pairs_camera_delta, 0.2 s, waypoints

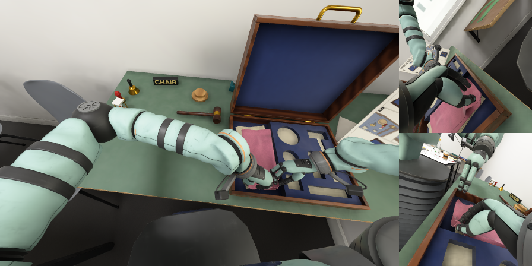R 260 162 443, -27 76 59, -93 -36 5, 0, tips 14 32 105, 18 45 104, 4 44 103. L 160 153 397, 8 54 84, -98 -10 16, 18, tips 13 -24 104, 17 -54 105, 4 -55 105. Base. Head -7 44. Camera 488, 3 -52 -85

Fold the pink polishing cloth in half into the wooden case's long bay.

R: position x=+1 y=-1 z=+0 rotation rx=-0.1 ry=+0.0 rz=+0.2 grip=+18 thumb thumb_x=-2 thumb_y=-10 thumb_z=+0 index index_x=+0 index_y=+12 index_z=+1 middle middle_x=+0 middle_y=+13 middle_z=+2 | L: position x=+0 y=+0 z=+0 grip=-1 thumb thumb_x=+0 thumb_y=+0 thumb_z=+0 index index_x=+0 index_y=+0 index_z=+0 middle middle_x=+0 middle_y=+0 middle_z=+0 | base forward=+0 left=+0 turn_left=+0.0
